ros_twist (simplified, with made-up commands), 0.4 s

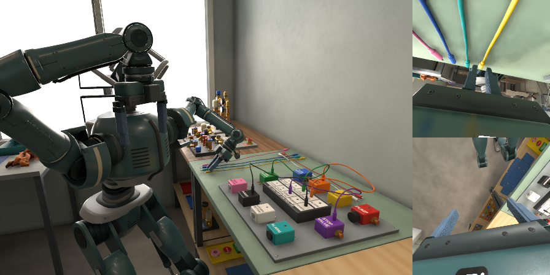R 300 -189 367, 0 0 -100, 0 100 0, 110. L 94 402 26, -46 -53 -71, 76 -65 1, 19. Base. Camera 750 -601 519, -54 80 -27, 83 55 -3

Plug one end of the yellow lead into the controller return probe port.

right_twist: {linear: {x: 0.000, y: 0.000, z: 0.000}, angular: {x: 0.00, y: 0.00, z: 0.00}}
right_gripper: {position: 0.110}
left_twist: {linear: {x: 0.000, y: 0.000, z: -0.026}, angular: {x: -0.01, y: 0.01, z: 0.00}}
left_gripper: {position: 0.019}
cmd_vel: {linear: {x: 0.000, y: 0.000}, angular: {z: 0.000}}
